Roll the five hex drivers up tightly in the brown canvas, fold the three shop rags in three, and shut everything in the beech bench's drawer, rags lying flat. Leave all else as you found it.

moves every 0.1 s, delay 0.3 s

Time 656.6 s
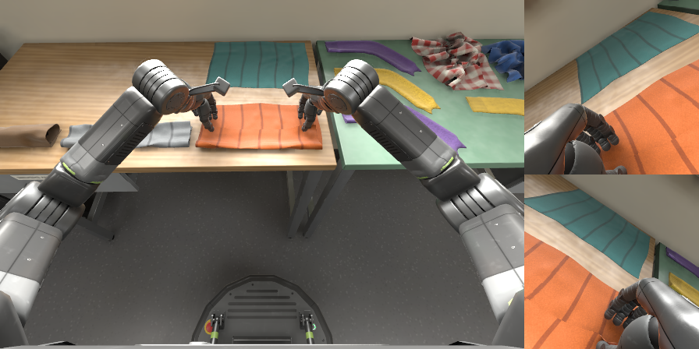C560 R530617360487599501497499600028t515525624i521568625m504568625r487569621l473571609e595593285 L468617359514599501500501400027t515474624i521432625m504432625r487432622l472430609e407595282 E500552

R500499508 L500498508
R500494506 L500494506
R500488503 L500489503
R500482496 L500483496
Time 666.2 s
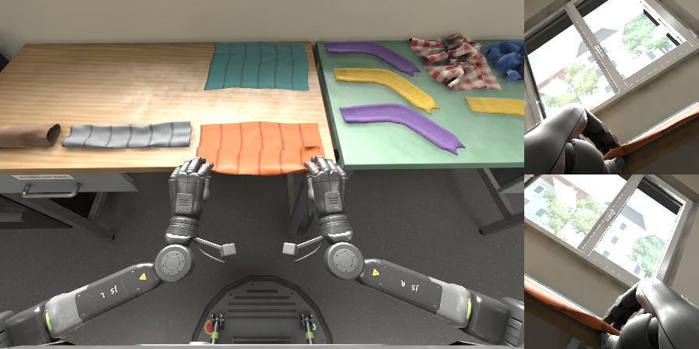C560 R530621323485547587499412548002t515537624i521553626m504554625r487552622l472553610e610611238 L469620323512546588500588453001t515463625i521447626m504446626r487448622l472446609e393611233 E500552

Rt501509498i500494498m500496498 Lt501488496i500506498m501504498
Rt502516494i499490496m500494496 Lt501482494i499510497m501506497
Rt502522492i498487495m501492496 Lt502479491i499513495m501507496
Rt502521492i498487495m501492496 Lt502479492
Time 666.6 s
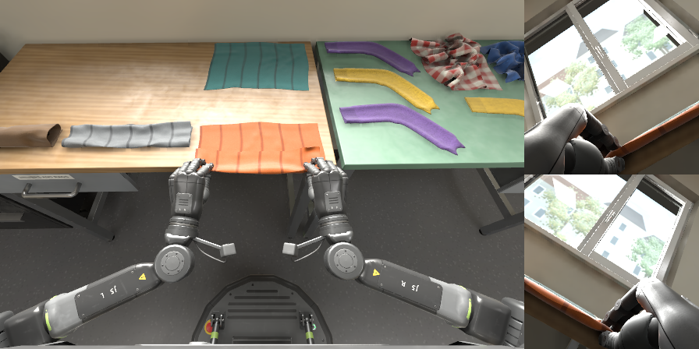C560 R530620323485547587499412547000t515537626i521552626m504553628r487549623l472549610e610611238 L469620323512546588500589454000t515463626i521448626m503448627r487451622l472451609e393611233 E500552

Lm500507497
Lm500507497
hold
Lt501477492
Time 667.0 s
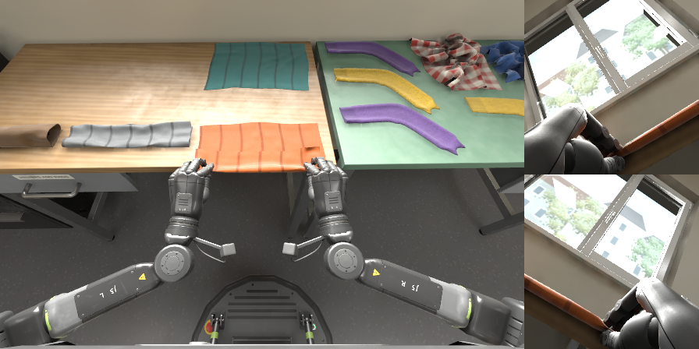C560 R530620323485547587499412547000t514538625i521551626m504553627r487549623l472549610e610611238 L469620323512546588500589454000t516463625i523450626m504449626r487452622l472451609e393611233 E500552

R500500501498500501500 L500500501497500499500
R500495503492500501500 L500495504491500499500
R500490506487500500500 L500490506486500500500
R500487507484500500500e505493515 L500487507485500500500
R500486508484500500500 L500487508485500500500m501505498
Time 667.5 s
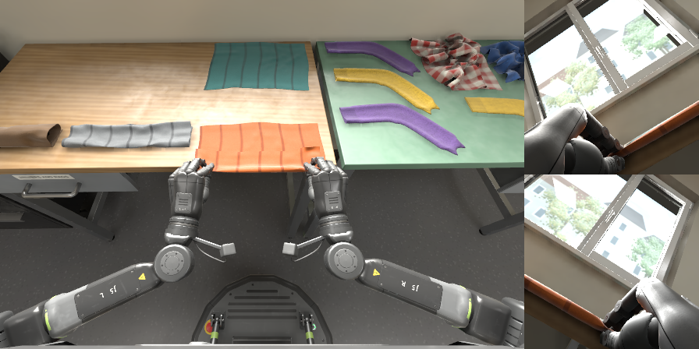C560 R530620324485549586500413549000t514538625i521551626m504553627r487549623l472549610e610610238 L469620323513548587501587451000t515462626i523450626m504450626r487453622l472451609e392610233 E500552

R500486509485500499500 L500487509484500500500
R500487510485500499500 L500487510484500500500
R500488511484500500500 L500487511484500500500
R500488513484500500500 L500488513484500500500e501491532
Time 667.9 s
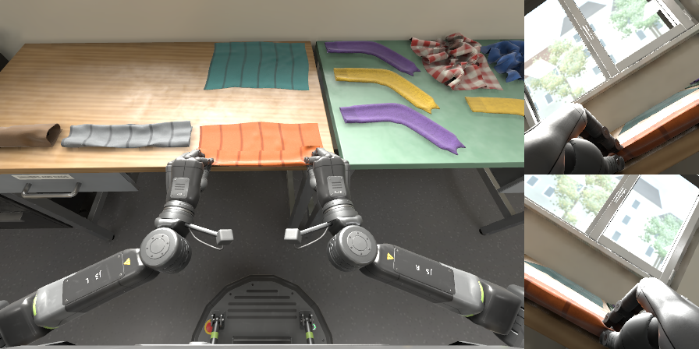C560 R530616325485565575500424565000t514538625i521551626m504552627r487547622l472549610e611608243 L469616325513564576501576435000t515462626i523450626m504451625r487453621l472451609e392609237 E500552

R499489514484499500500 L500489514484500500500e503489533
R499490515484499500500 L500490515484500499500e505489533
R500491515484500500500 L500491515484500499500
R500492516484500499500 L499493516484500500500
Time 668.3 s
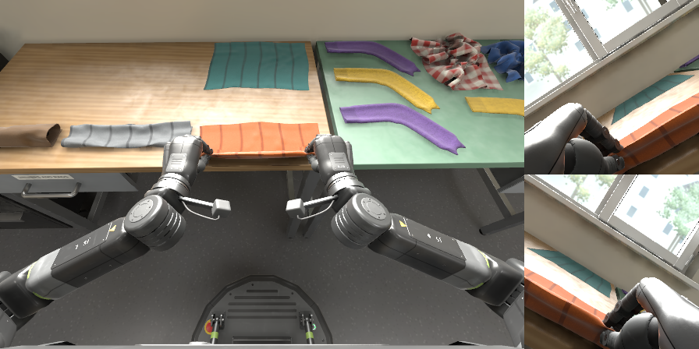C560 R530612330486580559499441580000t514538625i521551626m504552626r487547622l472549610e610606253 L469612329512580559501559420000t515462626i523450625m505451625r487453621l472451609e392607249 E500552

R500493517484500499500 L500493517484500500500
R500495517485500500500 L500495518484500500500
R500497517485500500500e491487524 L500497517485500500500
R500498517485500500500e490486524 L500498517485500500500
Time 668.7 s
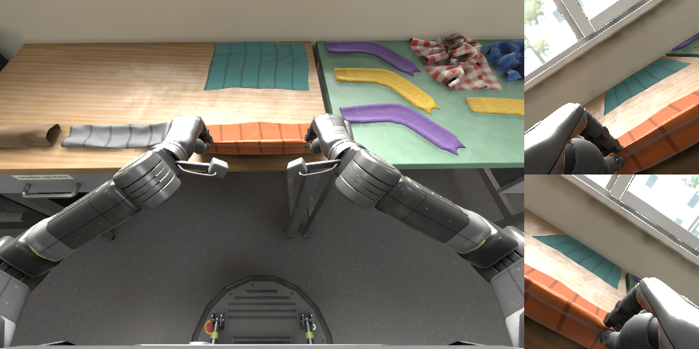C560 R530609335486591539499461592000t514538625i521551626m504552626r487547622l472549610e607601266 L468609335513591539501539408000t515462626i523450625m505451625r487453621l472451609e395602262 E500552

R500500517485500500500 L499500517485500499500
R500502516484500500500 L499501516484500500500
R500502515484500500500 L500503515484500500500
R500503515485500500500 L500504515485500500500
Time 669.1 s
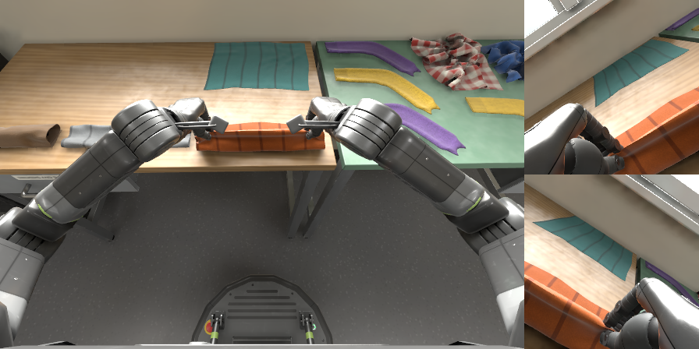C560 R530608343486598514498485599000t514538625i521551626m504552626r487547622l472549610e601595278 L468608342513598514501514401000t515462626i523450625m505451625r487453621l472451609e401597275 E500552

R500505514485500500500 L499506513485500500500
R500507512485500499500 L499506512485500500500
R500507511485500499500 L500507511485500499500
R500508510485500500500 L500508510485500500500
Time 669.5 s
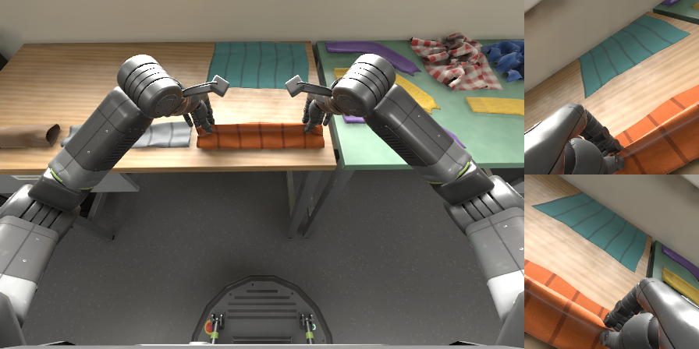C560 R530610349486599491498509600000t514538625i521551626m504552626r487547622l472549610e595591286 L468610348513599491501491400000t515462626i523450625m505451625r487453621l472451609e407593283 E500552

R500508509485500500500 L500508509485500500500
R500508508485500500500 L500508508485500500500
R500508506485500500500 L500509506485500500500
R500507504487500500500 L500508504487500500500
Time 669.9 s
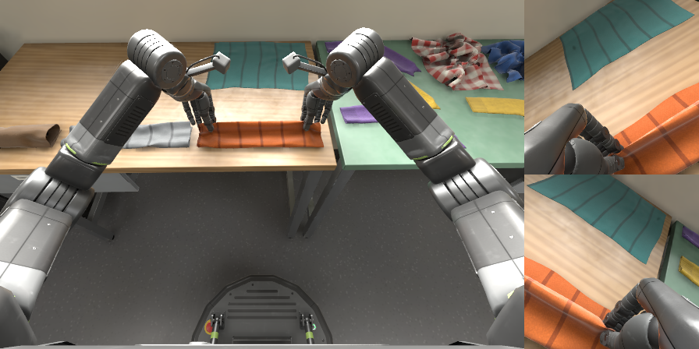C560 R530613352487595471498529596000t514538625i521551626m504552626r487547622l472549610e590588291 L468613352514595471501471404000t515462626i523450625m505451625r487453621l472451609e412591288 E500552

R500504502493500499500 L500504502493500500500
hold
hold
R501498499
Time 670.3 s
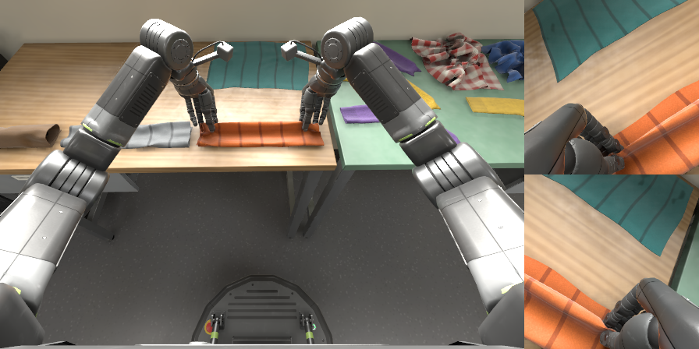C560 R530617354487586450498550586000t514538625i521551626m504552626r487547622l472549610e581584296 L468617354514586450501450414000t515462626i523450625m505451625r487453621l472451609e420587294 E500552

L500499499500500500500
Li497511496
Rt503518493i499490496m500495497r500502500l500501500 L500498500t501481493i497509497m500503498r500498500l500498500
R499498499t502512496i500495498m500497498r500503500l500503500 Lt501487496i498505498m499501499
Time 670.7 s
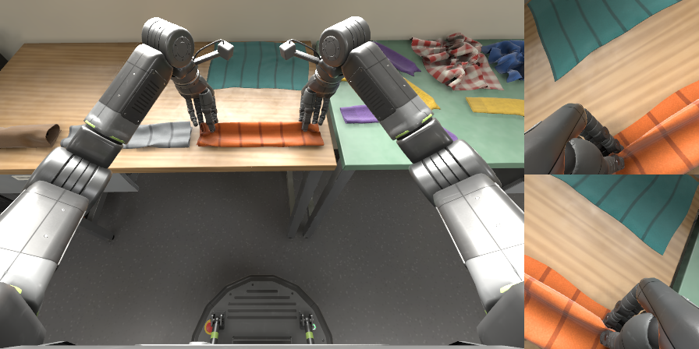C560 R530617355487586450498550586000t514538625i521551626m504552626r487547622l472549610e581584296 L468617354514586450501450414000t515462626i523450625m505451625r487453621l472451609e420587294 E500552

R499497499502500500500t501500499i500505500m500505500r501506499l500508500 L500497499502500500500t500499499i499496500m499494500r500492500l500493500
R500496500504500500500i500503500m500504500r500505500 L500496499504500500500t500501499i499496500r500495500l500490501
R501497501507500501500t502499499i500509499m501505499r500508500l500507500 L500497501507500500500i499494499m500493500r500493500l501494500
R502498502512500501500i500511499m500502500r500503500 L499498502512500500500t501501499i500492499m500497500r500496501
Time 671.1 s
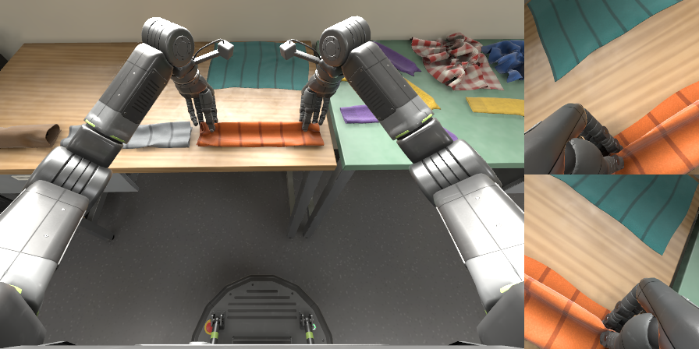C560 R529617355487586450498550587000t514537625i521550625m504552626r487549622l472551610e581584296 L468617354514585450501449414000t515461625i522449626m504451625r487451621l472449609e420587294 E500552

R503499503515500500500t501497500i500512500m500504500r500506500l500505500 L498498504515500500500t501502499i500492498m500496500r500495500l500497499e485506490
R503498504515500500500i500504500m500502500r500503500l500502500 L497497505516500500500t500502500i500496500m500498500
R503498506515500501500t500494500i500503500m500506500r500508500l500506500 L497498506515500500500t500506500i500495501m500494500r500494500l500493500
R504499506516500501500t500496500i500501500m500504500r500504500l500503500 L496500506515500500500t500504500i500497501m500497500r500496500l500496500
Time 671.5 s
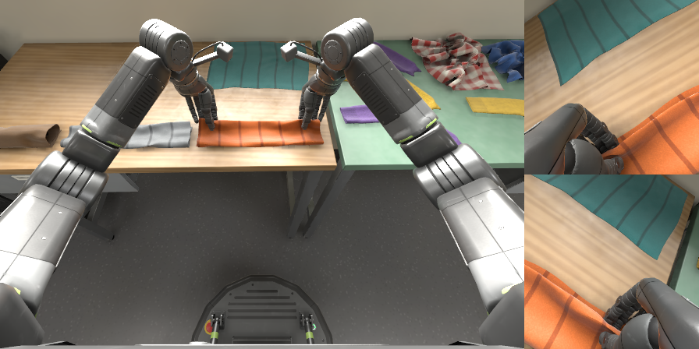C560 R530616356487592462498538593007t515536624i521559625m504557625r488556621l472559610e586587293 L468616355514591462501461408004t515463624i521443625m504444625r487444622l473442609e416589291 E500552

R505500505516500500500t500494500i500504500m500506500r500506500l500506500 L496500504515500500500t500507500i500494500m500493500r500493500l500493500
R504500503515500500500t500494500i500505500m500506500r500506500l500506500 L496500503516500500500t500507500i500494500m500493500r500493500l500493500
R504500502514500501500e514506487 L495500502515500500500i500495500
R505500501514500501500 L495500501514500500500
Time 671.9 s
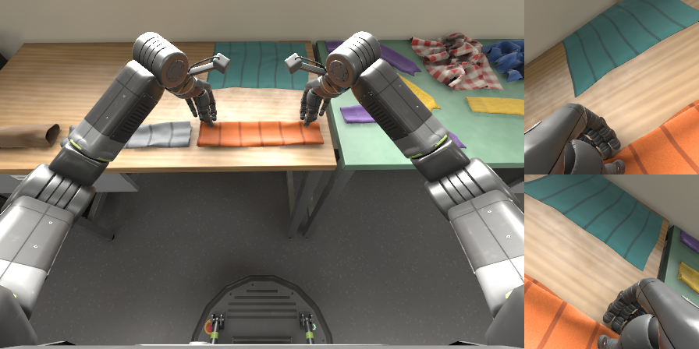C560 R531616359486597481498519598016t515531624i521563625m504562625r487563622l472564610e590590289 L467616359514597480501480402014t515467624i521438625m504439625r487438621l473436609e412591287 E500552

R505500502510500500500i500501500 L495499502510500500500
R505500503 L496499503
R505499505 L495499505
R505499505 L494500505
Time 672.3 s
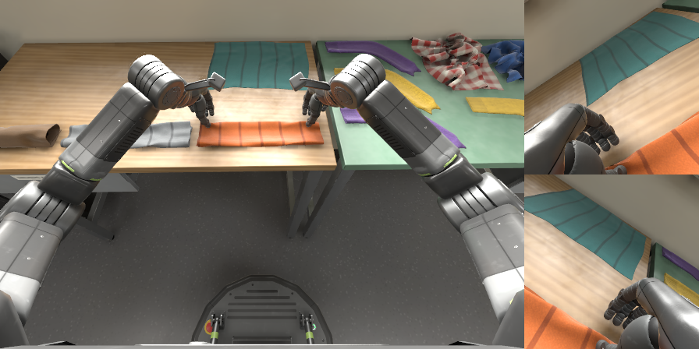C560 R534617362486599504498496600027t515526624i521568625m504568625r487569622l472570610e597593283 L465617361513599504500504400027t515474624i521432625m504432625r487431621l473429609e406595280 E500552

R505499504 L494499504
R505498503 L495498503
R505494503 L496495502
R504490502 L496491502
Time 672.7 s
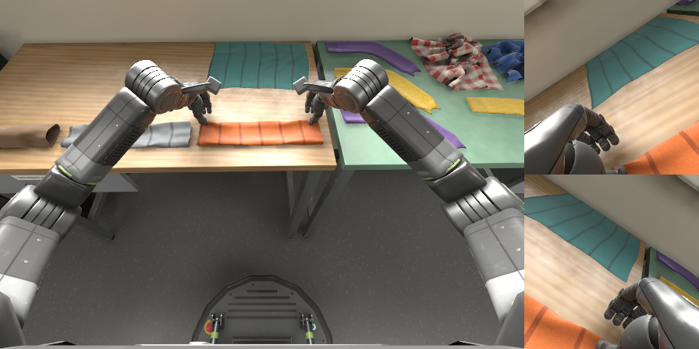C560 R535617364486599505498494600028t515526624i521568625m504568625r487569622l472570610e597593283 L463617363514599505501505400027t515474624i521432625m504432625r487431621l473429609e405595280 E500552

R500485498 L500485498
R494481493 L506481494
R493484493 L507484493
L504491496
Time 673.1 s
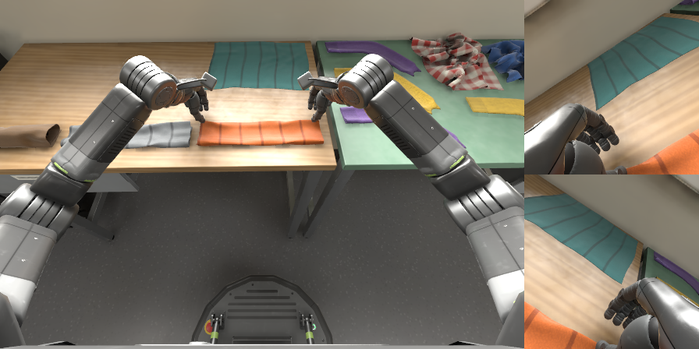C560 R537615366486599505498494600028t515526624i521568625m504568625r487569622l472570610e597592284 L461615365514599505501505400027t515474624i521432625m504432625r487431621l473429609e405594281 E500552

hold
R500499499
Rt500501500m500499500r500499500l500499500 Lt500499500i500501500m500501500r500501500l500501500
R499499497t500503500i500499500r500498500 L501500497t501497500i500502500r500502500l500502500
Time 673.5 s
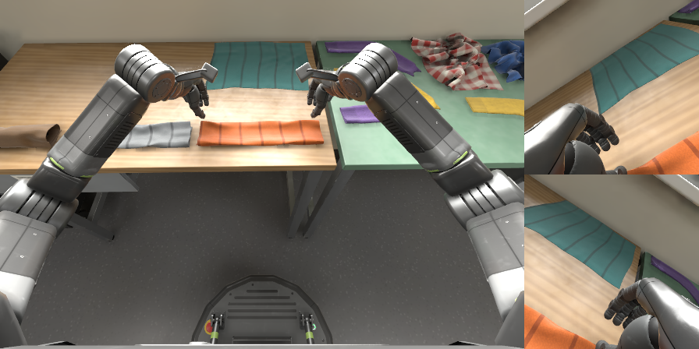C560 R535610364486599506498494600028t515526624i521568625m504568625r487569622l472570610e597590285 L463610363514599506501506400027t515474624i521432625m504432625r487431621l473429609e405593282 E500552

R498500494t499500500i500500501r500499500 L502500494t501500500i500501500r501500500l500501500
R497501490499500500500t500502500i500499500m500499500r500499500 L504501490499500500500t500498500i500502500m500501500r500501500l500501500
R496502485498500499500t500499500 L506502485498499501500t500501500i500501500
R494503482498500499500t500501500 L507503482498499501500t500497500i500502500r500501500
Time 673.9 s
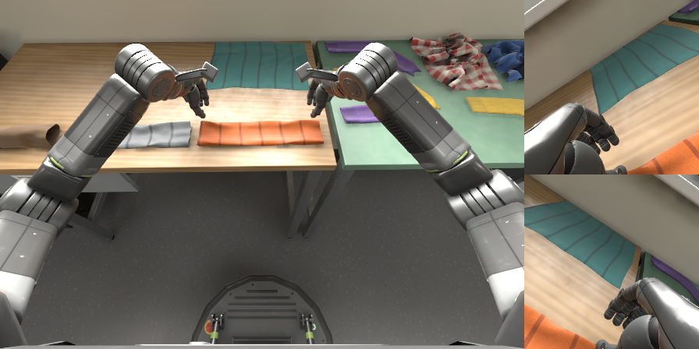C560 R535610363486599505498494600026t515527624i521568625m504567625r487567622l472570610e597591285 L463610362514599505501505400024t515473624i521433625m504433625r487433621l472430609e405593282 E500552

R494503481498501499500t500499500i500499500 L507503481498500501500t500501500i500499500
R494504483498501500500t500500501 L506504483i500499500
R495504486498500500500t500500501 L505505486498500500500t500501500
R497506490t500501500 L504506491
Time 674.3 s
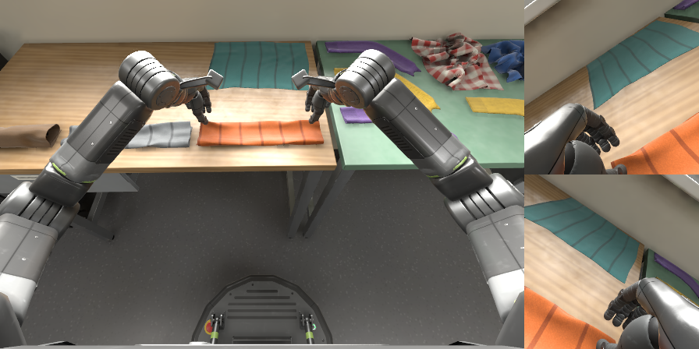C560 R533611357487599503498497600025t515527624i521567625m504566625r488567621l472569610e597592283 L465611356513599503501503400022t515472624i521435625m504433625r487433621l472431609e405595281 E500552

R498507494t500500499 L503507495
R499508497 L502508497e498501498
R499507499 L501507498
R499506499 L500505499
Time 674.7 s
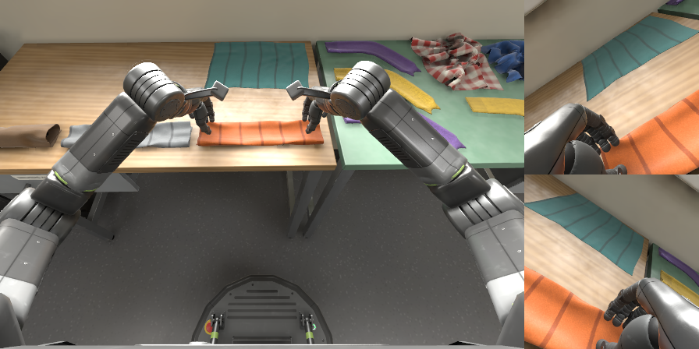C560 R531614352487599501499499600024t515528625i521566625m504566625r488567621l472569610e597594282 L467614351512599501501501400024t515473624i521434625m504433625r488433621l472431609e405597279 E500552

R499504499 L500504499
hold
hold
hold
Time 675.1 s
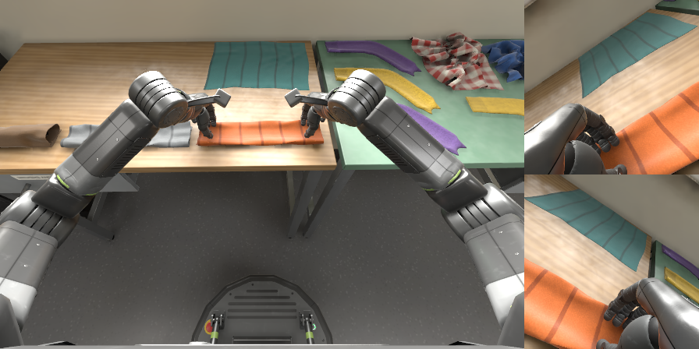C560 R531617352487599501499499600025t515527624i521566625m504566625r488567621l472569610e597595281 L468617351512599501501501400024t515473624i521434625m504433625r488433621l472431609e404597278 E500552

hold
R500500499 L500500499
R500501499
R500501499 L500501499
R500501501 L500500501
R499501504 L500500504
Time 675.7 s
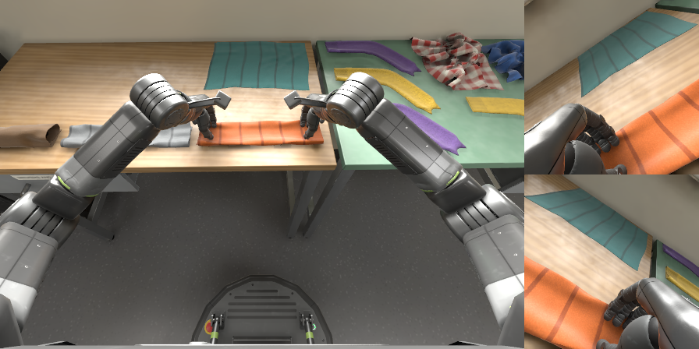C560 R531618352487599501499499600025t515527624i521566625m504566625r488567621l472569610e597595281 L468618351512599501501501400024t515473624i521434625m504433625r488433621l472431609e404597278 E500552

R499501507 L500500507
R498501511 L499501511
R498501515m500502501 L498500515
R498501517 L497500517
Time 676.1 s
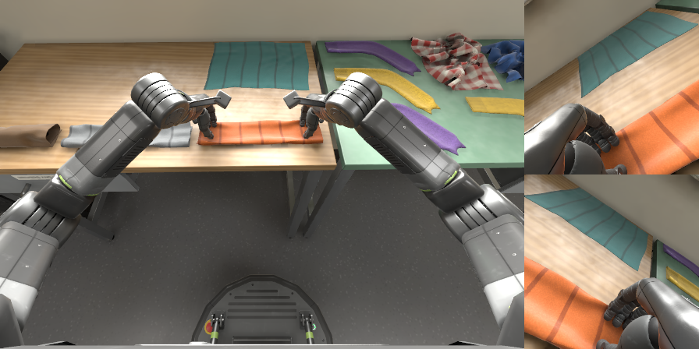C560 R531618354487599501499499600024t515527624i521566625m504565624r488566621l472569610e596596282 L468618353512599501501501400024t515473624i521434625m504434625r488433621l472431609e405597279 E500552

R498500518t500501500 L497500518
R498500518m500503502r500501501 L498500518m500499501
R498500518m500504502r500502501 L498500518
R498500519t500501501 L498500518i501499500m501498501
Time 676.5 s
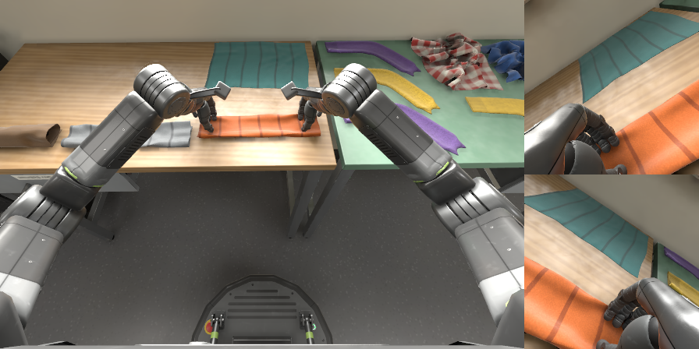C560 R530618361487599501499499600024t515527624i521566625m504565624r488566621l472569610e593594285 L467618360512599501501501400023t515473624i521434625m504435625r488434621l472431609e407595282 E500552

R498501518 L497500518
R498500518t500499500m500504502 L498500518m500497501
R498500518t500500499 L497500518m500497502
R498501516r500501500 L498500516
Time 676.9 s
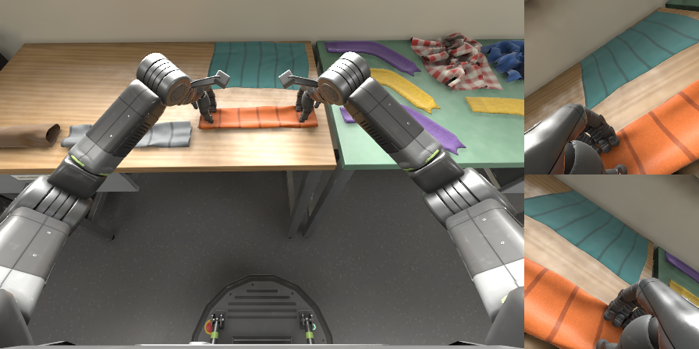C560 R529618368487599501499499600024t515527625i521566625m504565625r488567622l472569610e590593288 L466618367512599501501501400023t515473624i521434625m504435625r488434621l472431609e410594285 E500552

R499501512 L498500512
R499500508 L499500508m499496501
R500500505 L500500505i499500500
Rm499504501
